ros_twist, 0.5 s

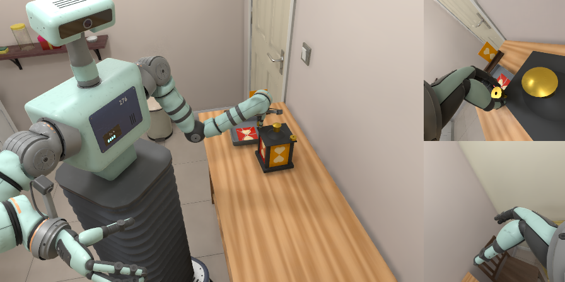R 447 -341 581, 61 74 -27, 77 -63 0, 81, tips 13 -10 103, 18 89 104, 3 90 105. L 308 545 190, 0 0 -100, 46 -89 0, 22, tips 13 -21 104, 20 -55 105, 5 -56 105. Base. Camera 709 -501 1008, -41 65 -63, 87 49 -6

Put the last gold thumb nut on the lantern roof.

right_twist: {linear: {x: -0.001, y: -0.001, z: 0.000}, angular: {x: 0.00, y: 0.00, z: 0.00}}
right_gripper: {position: 0.081}
right_thumb: {thumb_x: 0.000, thumb_y: 0.000, thumb_z: 0.000}
right_index: {index_x: 0.000, index_y: 0.000, index_z: 0.000}
right_middle: {middle_x: 0.000, middle_y: 0.000, middle_z: 0.000}
left_twist: {linear: {x: 0.000, y: 0.000, z: -0.012}, angular: {x: 0.00, y: 0.00, z: 0.00}}
left_gripper: {position: 0.007}
left_thumb: {thumb_x: -0.002, thumb_y: -0.005, thumb_z: -0.001}
left_index: {index_x: -0.001, index_y: 0.002, index_z: 0.000}
left_middle: {middle_x: 0.002, middle_y: 0.002, middle_z: 0.000}
cmd_vel: {linear: {x: 0.000, y: 0.000}, angular: {z: 0.000}}
